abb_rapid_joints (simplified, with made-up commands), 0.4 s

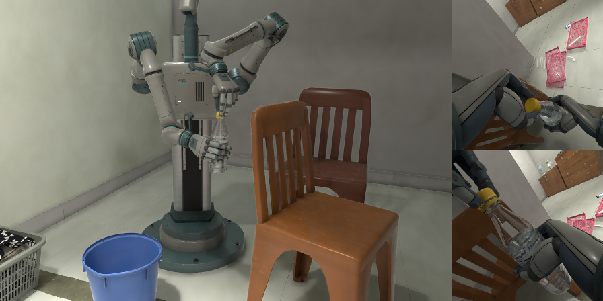R joints 126 -5 21 116 -57 73 55, 480 124 639, -4 97 -26, 100 4 1, 39, tips 15 11 123, 21 67 123, 4 61 123, -13 66 119, -28 73 108. L joints 156 30 44 121 77 78 -107, 484 105 768, -2 0 -100, -93 -38 2, 23, tips 14 -19 122, 23 -57 122, 7 -58 123, -8 -29 64, -17 -31 57. Torso joints 490. Camera 1704 4 960, -96 9 -26, 9 100 2
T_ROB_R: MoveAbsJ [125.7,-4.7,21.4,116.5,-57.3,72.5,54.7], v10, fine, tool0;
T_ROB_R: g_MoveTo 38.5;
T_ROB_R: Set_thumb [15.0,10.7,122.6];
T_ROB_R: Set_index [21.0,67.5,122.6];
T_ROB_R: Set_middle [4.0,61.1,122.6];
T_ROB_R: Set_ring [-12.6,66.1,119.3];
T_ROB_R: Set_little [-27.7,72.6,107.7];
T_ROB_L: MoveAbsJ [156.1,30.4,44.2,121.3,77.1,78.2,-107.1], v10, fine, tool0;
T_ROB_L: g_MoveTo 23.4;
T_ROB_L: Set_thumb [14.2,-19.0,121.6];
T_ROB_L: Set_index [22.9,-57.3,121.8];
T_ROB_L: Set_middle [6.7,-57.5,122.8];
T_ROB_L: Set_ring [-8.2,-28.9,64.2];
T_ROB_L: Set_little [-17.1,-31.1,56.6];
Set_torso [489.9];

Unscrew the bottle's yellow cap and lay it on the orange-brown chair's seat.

T_ROB_R: MoveAbsJ [125.7,-4.6,21.4,116.5,-57.3,72.1,55.3], v10, fine, tool0;
T_ROB_R: g_MoveTo 23.3;
T_ROB_R: Set_thumb [15.2,15.1,122.2];
T_ROB_R: Set_index [20.3,61.2,121.4];
T_ROB_R: Set_middle [4.2,56.5,120.8];
T_ROB_R: Set_ring [-12.4,62.6,118.5];
T_ROB_R: Set_little [-27.1,70.2,107.8];
T_ROB_L: MoveAbsJ [152.5,11.1,42.7,104.4,87.4,106.2,-83.5], v200, fine, tool0;
T_ROB_L: g_MoveTo 8.3;
T_ROB_L: Set_thumb [17.9,-47.0,112.8];
T_ROB_L: Set_index [21.0,-46.5,118.8];
T_ROB_L: Set_middle [5.2,-42.5,115.1];
T_ROB_L: Set_ring [-8.7,-29.3,62.8];
T_ROB_L: Set_little [-16.3,-31.1,57.5];
